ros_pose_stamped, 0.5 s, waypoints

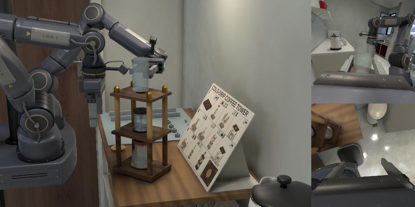R 241 -335 293, 0 0 -100, -20 -98 0, 110. L 412 -118 374, -42 -91 -1, -91 42 0, 56. Base. Camera 172 -1631 712, 18 94 -28, 98 -19 -1
right_pose: {position: {x: 0.2413, y: -0.3352, z: 0.2931}, orientation: {x: -0.995, y: 0.102, z: 0.001, w: 0.001}}
right_gripper: {position: 0.1100}
left_pose: {position: {x: 0.4116, y: -0.1176, z: 0.3742}, orientation: {x: 0.383, y: -0.597, z: 0.379, w: 0.595}}
left_gripper: {position: 0.0565}
base: {forward: 0.0000, left: 0.0000, turn_left: 0.000}

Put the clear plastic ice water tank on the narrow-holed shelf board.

right_pose: {position: {x: 0.2412, y: -0.3351, z: 0.2931}, orientation: {x: -0.995, y: 0.102, z: 0.001, w: 0.001}}
left_pose: {position: {x: 0.4113, y: -0.1177, z: 0.3649}, orientation: {x: 0.383, y: -0.597, z: 0.379, w: 0.595}}
left_gripper: {position: 0.0460}
